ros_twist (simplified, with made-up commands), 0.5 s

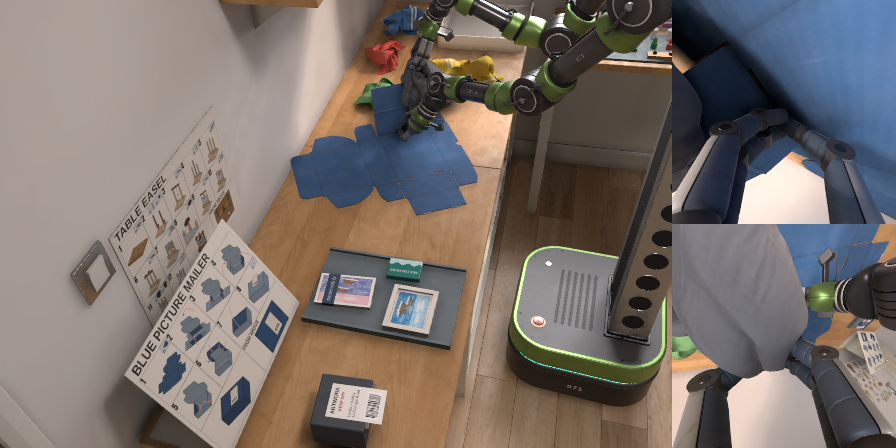R 647 -177 196, 18 57 -80, -54 74 40, 3, tips 0 -27 144, 12 -8 143, -12 -6 144. L 667 -81 19, 58 -37 -72, 3 90 -43, 0, tips 0 4 143, 12 -5 141, -12 -3 146. Base. Camera 185 1494 1221, 31 -65 -70, -93 -35 -10

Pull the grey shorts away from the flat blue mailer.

right_twist: {linear: {x: -0.001, y: 0.000, z: 0.001}, angular: {x: 0.00, y: 0.00, z: 0.00}}
right_gripper: {position: 0.000}
right_thumb: {thumb_x: 0.000, thumb_y: 0.000, thumb_z: 0.000}
right_index: {index_x: 0.000, index_y: 0.000, index_z: 0.000}
right_middle: {middle_x: 0.000, middle_y: 0.000, middle_z: 0.000}
left_twist: {linear: {x: 0.000, y: 0.000, z: 0.000}, angular: {x: 0.00, y: 0.00, z: 0.00}}
left_gripper: {position: 0.000}
left_thumb: {thumb_x: 0.000, thumb_y: 0.000, thumb_z: 0.000}
left_index: {index_x: 0.000, index_y: 0.000, index_z: 0.000}
left_middle: {middle_x: 0.000, middle_y: 0.000, middle_z: 0.000}
cmd_vel: {linear: {x: 0.000, y: 0.000}, angular: {z: 0.000}}
